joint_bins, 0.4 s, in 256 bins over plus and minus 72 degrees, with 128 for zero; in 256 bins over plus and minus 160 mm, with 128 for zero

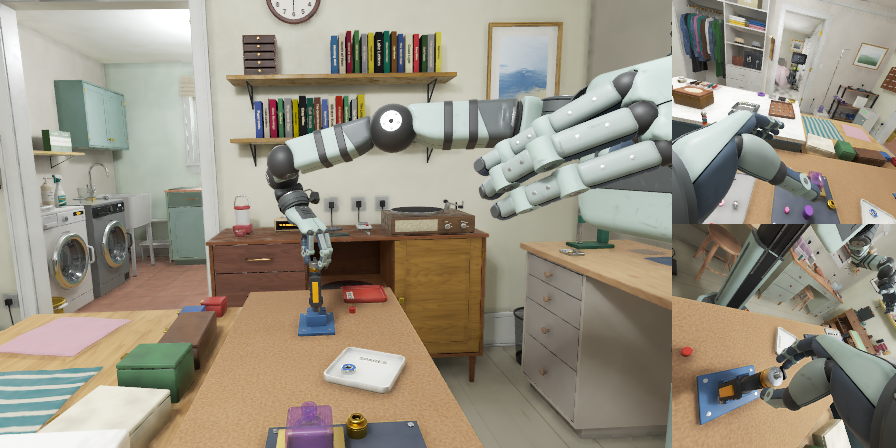R joints 98 24 11 31 66 -101 155, 498 -378 139, 0 0 -100, -47 88 0, 39, tips 12 14 104, 20 65 105, 5 65 105, -8 34 56. L joints 130 103 68 143 40 6 -8, 419 220 330, 29 -83 -48, -95 -30 -4, 81, tips 13 10 103, 18 -89 104, 3 -89 105, -11 -90 102. Torso joints 779. Base. Camera 593 450 338, -17 -98 -14, -99 17 -2

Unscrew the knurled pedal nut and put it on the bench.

128 128 128 128 128 128 128 89 128 132 128 128 124 128 129 124 128 128 128 128 128 128 128 128 128 128 128 255 128 128 128 128 128 128 128 128 128 128 128 128 128 128 128 128
